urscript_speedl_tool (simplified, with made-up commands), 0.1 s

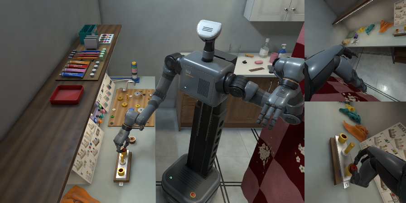R -182 1080 953, 0 100 -1, -67 -1 -74, 8, tips 17 29 108, 25 62 109, 6 44 65, -13 42 58. L 486 613 724, 0 100 0, 69 0 72, 96, tips 17 13 122, 29 -106 123, 6 -107 125, -18 -107 121. Base. Camera 1158, 0 60 80, 100 0 0

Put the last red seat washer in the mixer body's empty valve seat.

right: speedl(in_tool([0.000, 0.001, 0.014, 0.00, 0.00, 0.00]), a=5)
right: rq_move(255)
right: set_thumb([0.000, 0.000, 0.000])
right: set_index([0.000, 0.000, 0.000])
right: set_middle([0.000, 0.000, 0.000])
right: set_ring([0.000, 0.000, 0.000])
left: speedl(in_tool([0.000, 0.000, 0.000, 0.00, 0.00, 0.00]), a=5)
left: rq_move(0)
left: set_thumb([0.000, 0.000, 0.000])
left: set_index([0.000, 0.000, 0.000])
left: set_middle([0.000, 0.000, 0.000])
left: set_ring([0.000, 0.000, 0.000])
set_base([0.000, 0.000, 0.00])
